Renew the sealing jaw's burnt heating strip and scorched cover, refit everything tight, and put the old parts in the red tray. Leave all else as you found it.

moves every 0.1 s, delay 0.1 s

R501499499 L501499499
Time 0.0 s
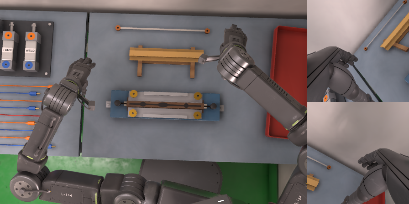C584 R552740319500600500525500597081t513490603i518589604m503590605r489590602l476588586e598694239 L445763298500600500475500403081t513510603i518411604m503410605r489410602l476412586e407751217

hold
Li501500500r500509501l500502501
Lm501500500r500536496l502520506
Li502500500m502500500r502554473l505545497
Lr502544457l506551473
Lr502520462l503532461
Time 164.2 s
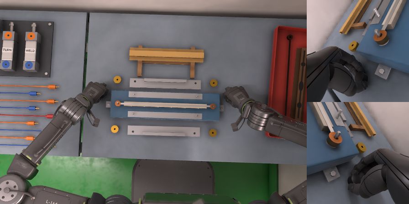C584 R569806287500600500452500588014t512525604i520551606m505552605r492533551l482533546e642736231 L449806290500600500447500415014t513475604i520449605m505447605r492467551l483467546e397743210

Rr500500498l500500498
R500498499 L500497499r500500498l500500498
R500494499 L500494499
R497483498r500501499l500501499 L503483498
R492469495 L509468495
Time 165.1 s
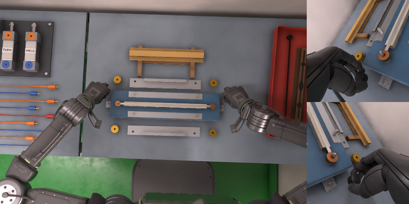C584 R565794284500600500453500588014t512525604i521551606m505552605r492534548l482534544e641731231 L454794288500600500447500415014t513475604i520449605m505447605r492466548l482466543e397742209

R466488484 L533487482
R475496488 L525495486
R485499492r500501499 L515499491
hold
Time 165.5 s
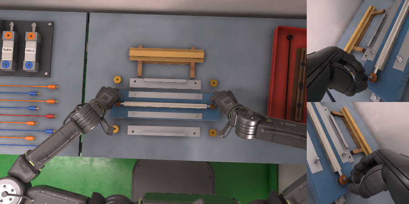C584 R554788280501600500452500588014t512525604i521551606m505552605r491535547l482535543e635726237 L464787282500600500447500415014t513475604i520449605m505447605r492466548l482466543e397740211

hold
hold
hold
R501505499 L500505500
R501509499500500501500 L500509500
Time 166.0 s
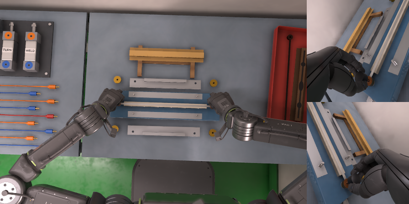C584 R552788279500600500452500588014t512525604i521551606m505552605r491536547l482535543e634726239 L466788281500600500447500415014t513475604i520449605m505447605r492466548l482466543e397740212

R501509499 L500509500
hold
R501502499
hold
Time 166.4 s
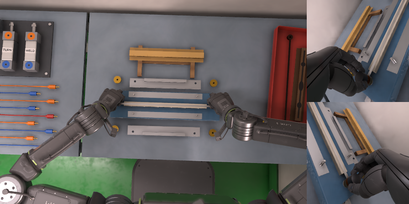C584 R552790279500600500452500588014t512525604i521551606m505552605r491536547l482535543e635727239 L466790281500600499447500415014t513475604i521449605m505447605r492466548l482466543e398740212

hold
Ri498492497
hold
Rt502516495i498490496m500493497r500500501 Lt502485496i498510497m500508497r499499500l500499500
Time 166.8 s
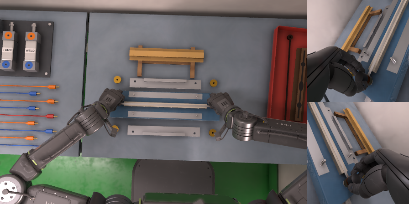C584 R552791279500600500452500588014t512525604i521551606m505552605r491536547l482535543e635727239 L466790281500600499447500415014t513475604i521449605m505447605r492466548l482466543e398741212

R500502499t504531486i497483492m500486493l501499501 L500502499t504471487i496517493m499515493
R501505499t504530486i497484493 L500505499i497516493m499514493r500499500
Rt501510497i498495498m500496498l500501500 L500506499t501490497i500505498m500504498r501500500l500501500
R500503499t501498500i499502500m499501500r500500499l500501499 Lt499501500i501499500m501498500r501501500
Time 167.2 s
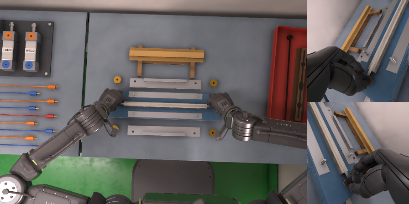C584 R552791279500600500452500588012t511526604i522549605m506552605r491536548l482535543e635728239 L466791281500600500447500415013t514474604i519449605m505448605r491465548l482465543e398741212

Rt501497500i499502500m499501500 Lt499502500i500498500m501497500r500501500
Rt501497500i499502500m499502500 Lt499502500i500498500m500497500
Rt501497500i499503500m500503500 Lt499503500i500498500m500497500
Rt500497500i500504500m500504500 Li500497500
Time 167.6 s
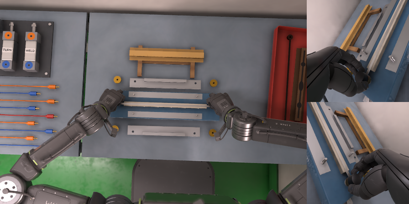C584 R552792279500600500452500588018t512523604i521552605m505554605r492536547l482536543e635728239 L466792281500600500447500415018t513476604i521447605m506445605r492466548l482466543e398741212

Rt500499500
R501498499i500503500r500499503l500499501 L501498499i499497500r500500503l500500501
R501493499l501498504 L501493499l501501504
R500488499r500499506l500499503e499490498 L501487499m500499501r500499504
